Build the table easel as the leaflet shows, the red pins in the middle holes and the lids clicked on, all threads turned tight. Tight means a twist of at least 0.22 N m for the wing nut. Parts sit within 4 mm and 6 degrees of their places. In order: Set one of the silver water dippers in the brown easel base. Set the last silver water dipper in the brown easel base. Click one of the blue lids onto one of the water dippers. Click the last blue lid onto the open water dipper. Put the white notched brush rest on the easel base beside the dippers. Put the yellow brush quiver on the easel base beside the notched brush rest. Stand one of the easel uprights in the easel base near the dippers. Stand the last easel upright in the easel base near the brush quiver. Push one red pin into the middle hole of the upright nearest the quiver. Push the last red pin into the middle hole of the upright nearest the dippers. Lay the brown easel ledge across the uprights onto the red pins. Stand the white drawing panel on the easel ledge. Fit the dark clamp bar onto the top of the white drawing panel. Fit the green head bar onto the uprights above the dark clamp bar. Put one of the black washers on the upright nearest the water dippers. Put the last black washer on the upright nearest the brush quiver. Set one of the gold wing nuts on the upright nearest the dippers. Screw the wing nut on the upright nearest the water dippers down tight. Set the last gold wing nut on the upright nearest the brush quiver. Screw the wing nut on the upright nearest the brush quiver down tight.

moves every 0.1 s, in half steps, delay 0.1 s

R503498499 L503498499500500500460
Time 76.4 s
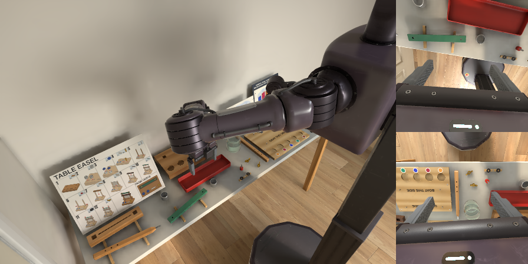C541 R571694476500600500424500435110e652663443 L493703426500600500576500565110e489597362

L527508496500500500460
L561524489500500500460
R504500501 L584534484500500500460
L590534484500500500461
L590534484
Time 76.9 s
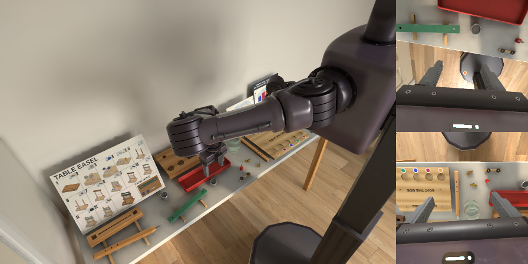C541 R571694476500600500424500435110e652663443 L506709423501600500576500565067e490600362

L587534486
L586536485e505528529
L586536485
L565524489
L530508493
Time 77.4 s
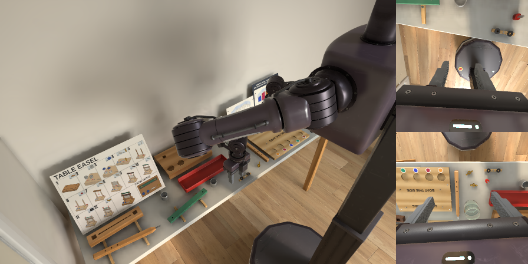C541 R571694476500600500424500435110e652663443 L530719419501600500576500565050e491609368

L507500498
hold
hold
B502501500
B508504498
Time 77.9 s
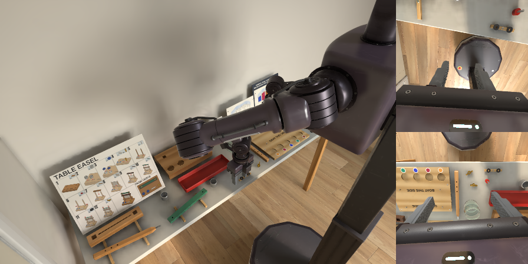C541 R571694476500600500424500435110e652663443 L531720419501600500576500565050e491610369

B517508497
B525512495
L495502502500500500500 B532515494
B538518493
L500500500 B543521492
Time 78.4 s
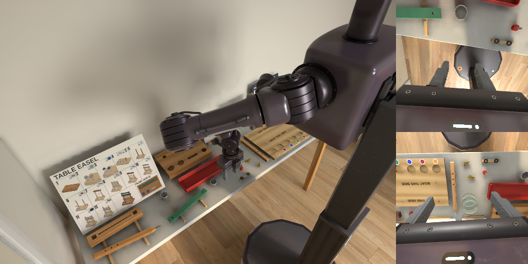C541 R558694484500600500423500436110e637663449 L517720427500600500577500564050e476610378

B547522491
B549523491
B550523490
B549523490
B548523491
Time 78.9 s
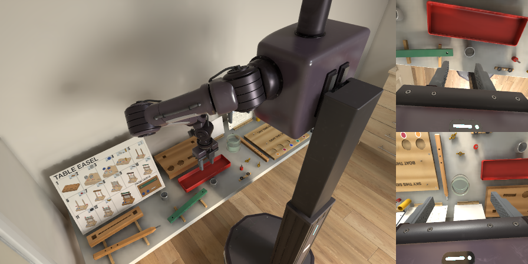C541 R536694497500600500421500439110e617663458 L493720442500600500579500561050e454610392

B545521492
B540519492
B534516493
B528514495
B521510496
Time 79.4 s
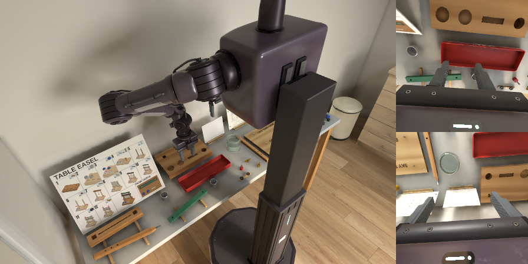C541 R516694510500600500419500441110e596663469 L472720456501600500581500559050e430610408

B513506497
hold
hold
hold
hold
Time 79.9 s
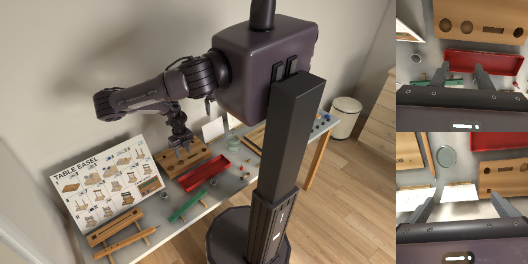C541 R513694512500600500419500442110e591663471 L468719458500600500581500558050e424610413

hold
hold
R502500501 L532522486
L568544468
L581550462
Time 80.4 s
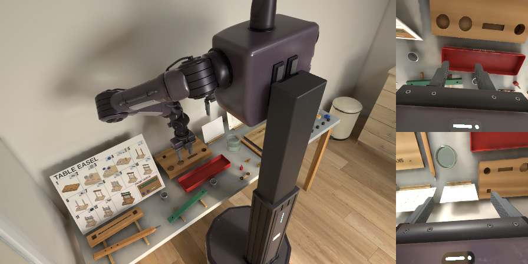C541 R512694512500600500419500442110e590663472 L474725456501600500581500558050e425615414

L578550463e524548523
L576550465e527548526
L573550466e532550524
L571550467e536556506
L568546468e538558494
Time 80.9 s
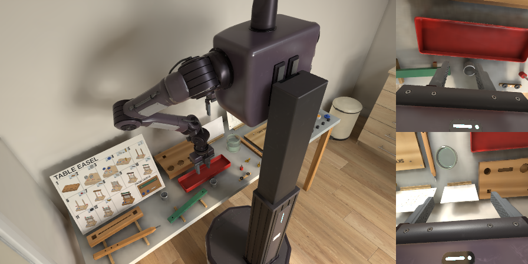C541 R513694512500600500419500442110e590663472 L493738447500600500581500558050e432626419

L551532475e529540495
L531518485
L515508494
L505502498
hold
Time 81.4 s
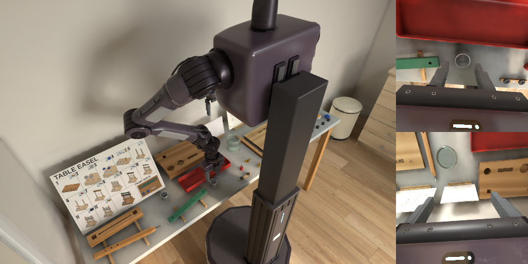C541 R513694512500600500419500442110e590663472 L502744442500600500581500558050e438636419

hold
hold
hold
L504498499
L505498498
hold
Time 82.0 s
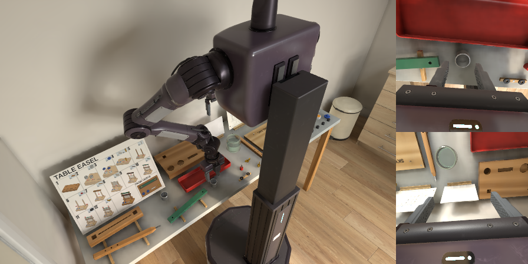C541 R513694512500600500419500442110e590663472 L503744442500600500581500558050e438635419

L503500499
hold
hold
L503520499499502502500
L504542499
L503544499
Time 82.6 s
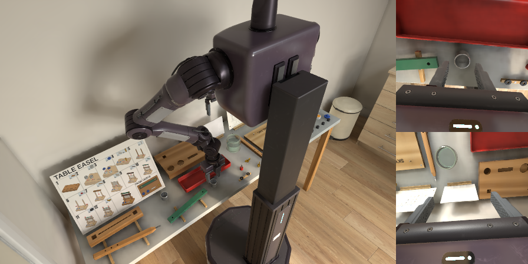C541 R513694512500600500419500442110e590663472 L503747442500600499582501558050e439637419

L503538499
L502530501e513510513
L502522501
L500512500
hold
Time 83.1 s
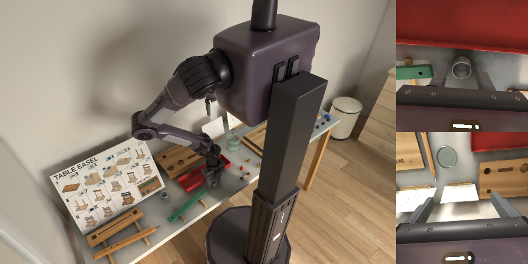C541 R513694512500600500419500442110e590663472 L503757442500600499582501558050e443640422

hold
L503498499500500500460
L501498498500500500460
L501498498500500500460
hold
L503500499500500500460
hold
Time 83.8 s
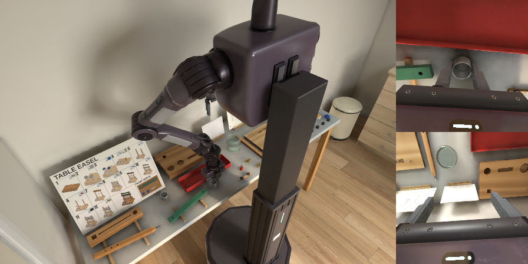C541 R513694512500600500419500442110e590663472 L503756442500600499582501558035e443640421

hold
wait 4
L502478501
L499456502
L486442510e473472493
L475434519e468466493
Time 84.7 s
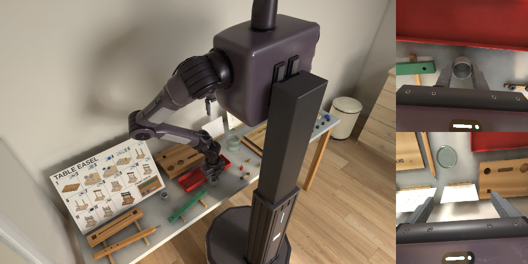C541 R513694512500600500419500442110e590663472 L503750443500600499582500557035e441639420

L461432527e467462491
L450436536e468458493
L438456544e473462497
L429480552e480468502
L425494552e485472506
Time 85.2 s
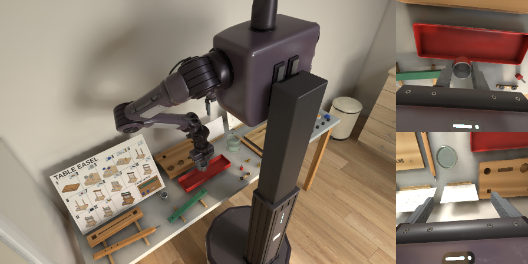C541 R513694512500600500419500442110e590663472 L489735453500600499582500557035e433628418

L424498554e489476509
L426504555e492482512
L427512553e496488518
L435530547
L446544541
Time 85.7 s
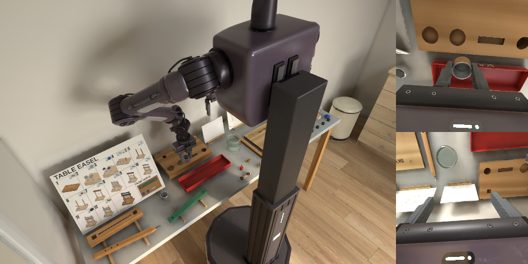C541 R513694512500600500419500442110e590663472 L466738469500600499582500558035e430623422

L463538527
L480524516
L492510506
hold
L503498499
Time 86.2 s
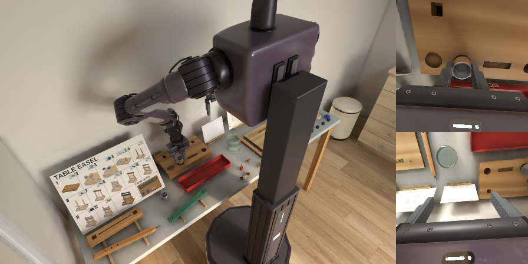C541 R513694512500600500419500442110e590663472 L460745473500600499582500557035e432625425

hold
hold
L503506499
L503512499
L503514499
L503514499
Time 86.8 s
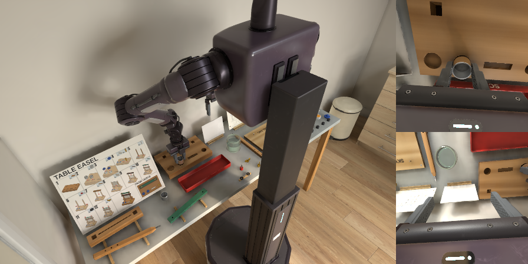C541 R513694512500600500419500442110e590663472 L460746473500600499582500558035e433626425

L503514499
L502514501
hold
hold
hold
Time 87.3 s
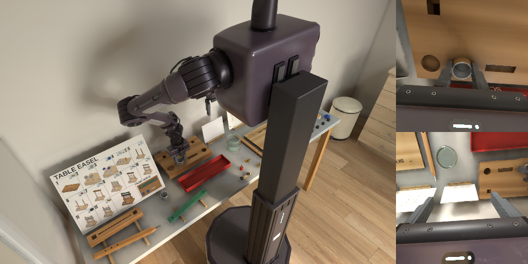C541 R513694512500600500419500442110e590663472 L460749473500600499582500557035e434627426

hold
L502504501
L502502501500498500511
hold
L503500499500500500500
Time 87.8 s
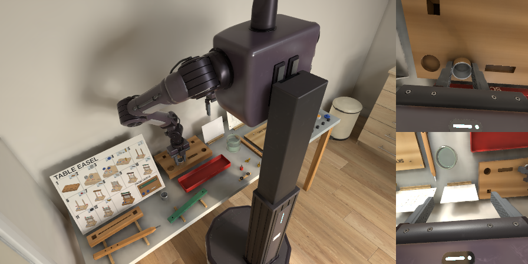C541 R513694512500600500419500442110e590663472 L460749473500600499581500558035e434628426

hold
L501500498
hold
L503494499
L503478499e491486501
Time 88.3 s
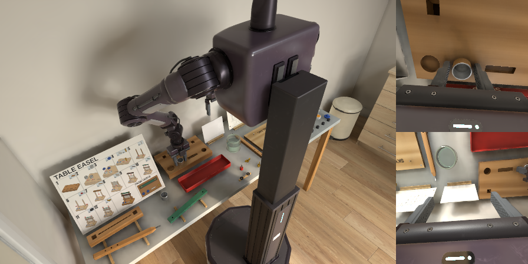C541 R513694512500600500419500442110e590663472 L460749473500600499582500558046e434628426

L500460500e485476499
L502452501
L503454499
L503472499
hold
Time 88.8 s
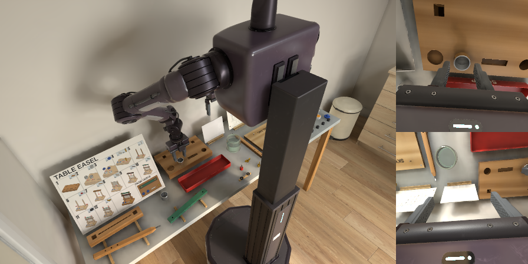C541 R513694512500600500419500442110e590663472 L460740473500600499582500558046e430622424

hold
hold
hold
L488502456500500500504
L471508412
R501498496 L464510395
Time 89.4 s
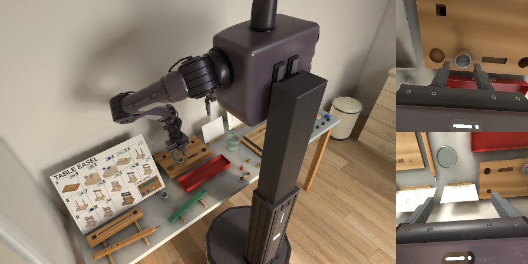C541 R513694513500600500419500442110e590663472 L458739467500600499582501558046e428620416

L466510395e484472423
L466510397e489470428
L466508402e494472430
L467508400e498470432
L469508405
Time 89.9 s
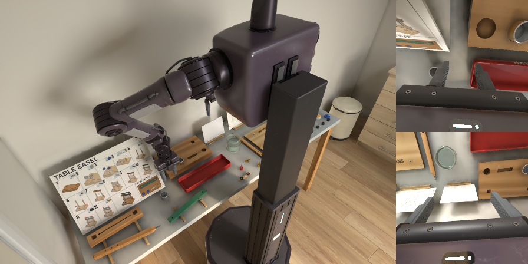C541 R512694512500600500419500442110e590663472 L448742441500600499582500558050e426614399

L478506429
L488504456
L495502479
hold
hold
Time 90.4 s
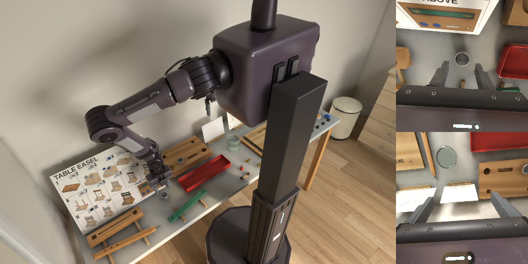C541 R513694512500600500419500442110e590663472 L443744425500600499582500558050e426610388

hold
L504518501501498503500
L504540501
L504544499
L502538501
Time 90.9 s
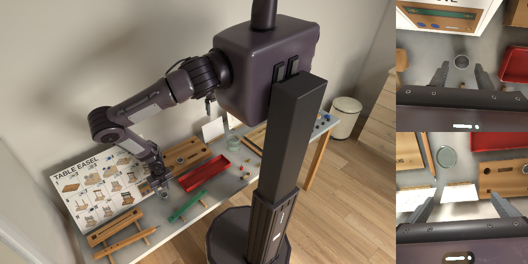C541 R513694512500600500419500442110e590663472 L443750425499600500581501559050e427615392

L502530501502500501500
L502520501
L502510501
hold
L503498499
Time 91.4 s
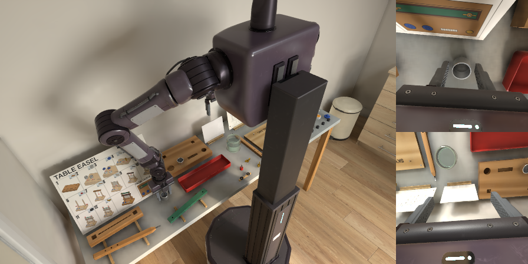C541 R513694512500600500419500442110e590663472 L443756425499600501581500559050e428618394

hold
L503498499500500500460
L503498499500500500460
L503498499500500500460
hold
L502498501499500502460
L502498501499500502490
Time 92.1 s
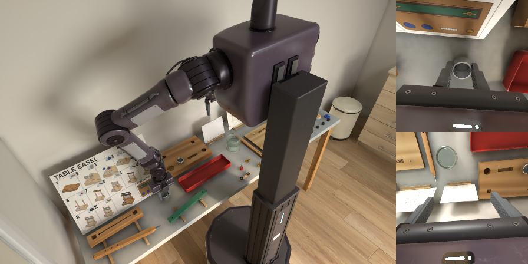C541 R513694512500600500419500442110e590663472 L443756425499600500581500559035e428618394

L502498501500500500490
L503498499500500500490
hold
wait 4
L502476501e492482497
L503450503
